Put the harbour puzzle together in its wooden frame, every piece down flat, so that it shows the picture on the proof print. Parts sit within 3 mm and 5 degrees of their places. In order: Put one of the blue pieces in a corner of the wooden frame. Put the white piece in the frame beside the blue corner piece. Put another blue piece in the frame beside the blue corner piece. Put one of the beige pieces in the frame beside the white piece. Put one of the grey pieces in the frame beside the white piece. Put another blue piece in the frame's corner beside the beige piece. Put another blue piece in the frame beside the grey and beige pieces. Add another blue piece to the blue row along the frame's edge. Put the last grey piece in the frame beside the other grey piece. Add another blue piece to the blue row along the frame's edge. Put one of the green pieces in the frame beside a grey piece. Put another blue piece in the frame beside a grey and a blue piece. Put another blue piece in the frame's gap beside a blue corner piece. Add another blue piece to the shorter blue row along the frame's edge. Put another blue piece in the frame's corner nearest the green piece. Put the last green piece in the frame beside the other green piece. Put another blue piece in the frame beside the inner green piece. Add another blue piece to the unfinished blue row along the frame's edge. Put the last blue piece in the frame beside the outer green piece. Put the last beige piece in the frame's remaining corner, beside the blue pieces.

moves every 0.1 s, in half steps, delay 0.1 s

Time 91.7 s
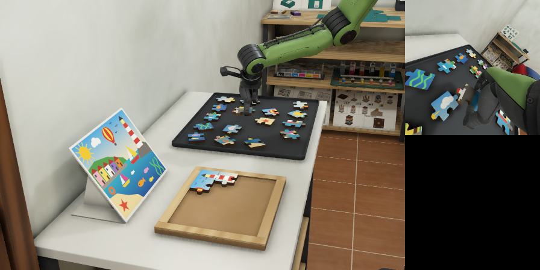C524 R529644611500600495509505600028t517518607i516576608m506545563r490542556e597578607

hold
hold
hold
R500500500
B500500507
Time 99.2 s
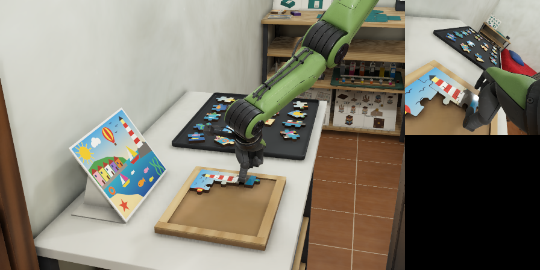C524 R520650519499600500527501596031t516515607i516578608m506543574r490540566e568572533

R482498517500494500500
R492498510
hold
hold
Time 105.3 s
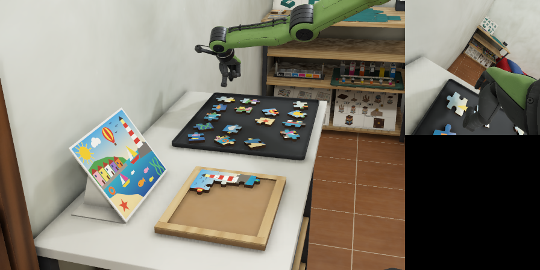C524 R518643675503600502538497593031t516515607i516578608m506543574r490540566e575577623

R500534500e499542502
R500524500e501532503
Re500516500
hold
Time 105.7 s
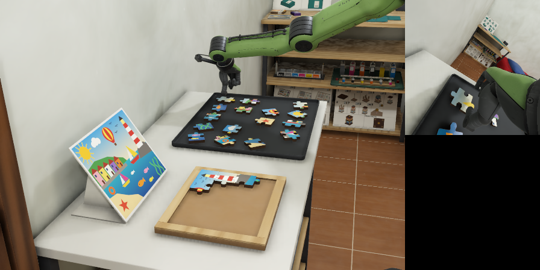C524 R518650675504600502538497592031t516515607i516578608m506543574r490540566e575586624

hold
hold
R501502498
R501504498t499498502i499502502
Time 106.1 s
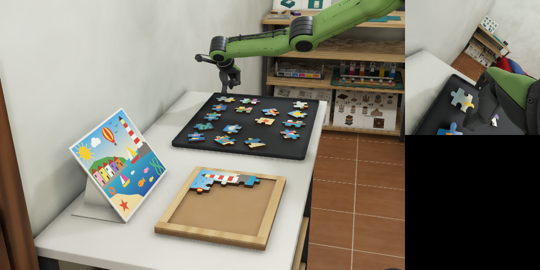C524 R518650675504600502538497593031t516515607i516578608m506543574r490540566e575586624

R503516499499500502500
R502532501498502504500
R502534501498502506500i500500501
R500526500498500504500
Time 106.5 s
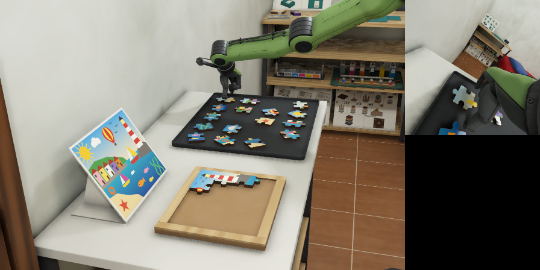C524 R518654675502600501539498592033t515514609i515580610m506543574r490540566e574587623

R501518498
R501510498499500502500
R500506500
hold
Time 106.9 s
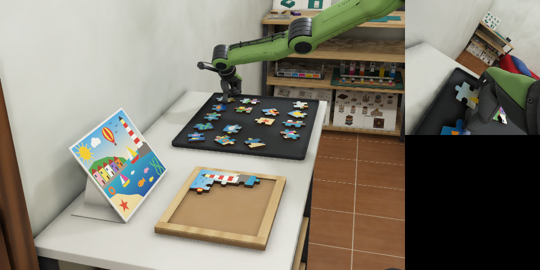C524 R518658675500600500538500592033t515514609i515580610m506543574r490540566e573587621

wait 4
R502498501
hold
hold
R500500500
hold
Rt501504497i501497497
Rt501505497i501495497
Rt501505498
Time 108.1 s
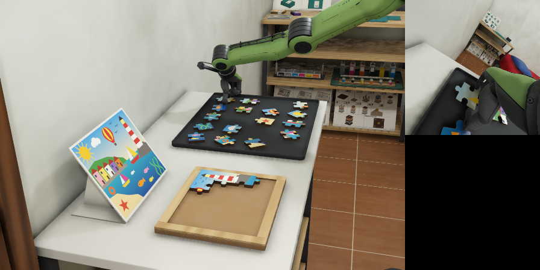C524 R518658675500600500538500592030t516516608i516578609m506543574r490540566e574587621

Rt501505500i501496500
Rt500502500i500498500
Rt500505499i500495499m500500498r500500498
R500500500t500508498i501492497m500500497r500500497
Ri501491497m500500497
Rt500509498m500500497r500500497
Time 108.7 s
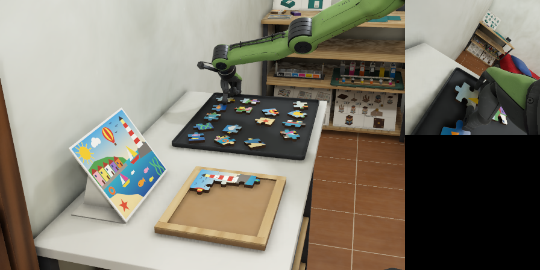C524 R518658675500600500538500592027t516518607i516576608m506543572r490540564e574587621

Rm500500497r500500497
Rm500500497
Rm500500497r500500497
hold
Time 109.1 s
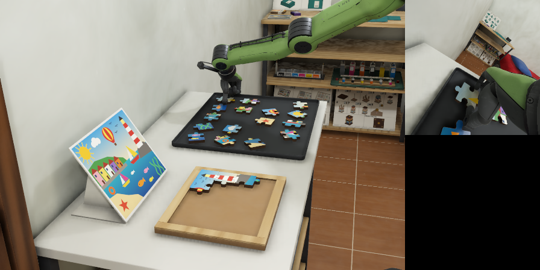C524 R518658675500600500538500592027t516518607i516576608m506543568r490540561e573587621

Rm500500497r500501497
R500492500
R500476500m500500497r500501498e499480502
R500458500e500462500
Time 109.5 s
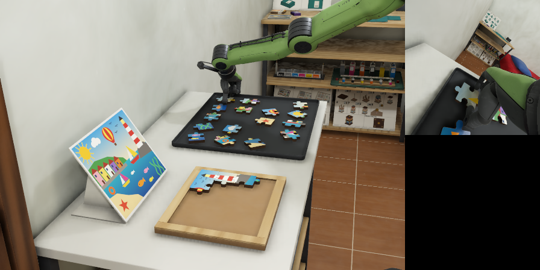C524 R518657675500600500539500592027t516518607i516576608m506543566r490541558e574587622

R503448499e500454500
R503446499m500501499r500501499e501456503
R503452499e500456500
R503460499e498456499
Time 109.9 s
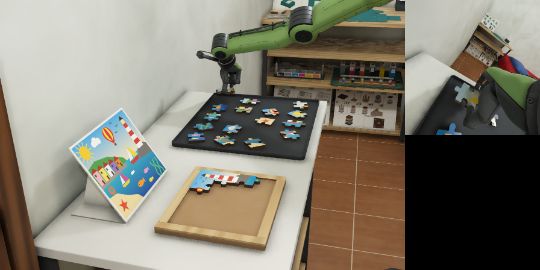C524 R518645675500600501539499592027t516518607i516576608m506544563r490542556e574575622

R503472499e499462497
R501486498
hold
hold
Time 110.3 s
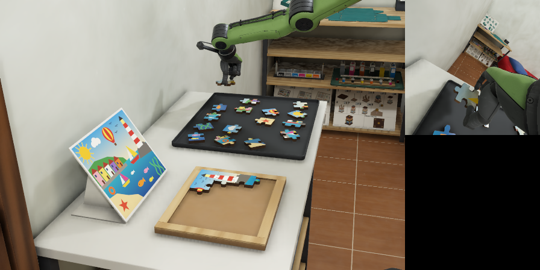C524 R519641675500600500538500592028t516518607i516576608m506544563r490543556e574570621

hold
hold
R501502472498510499500
R502508442498520499500
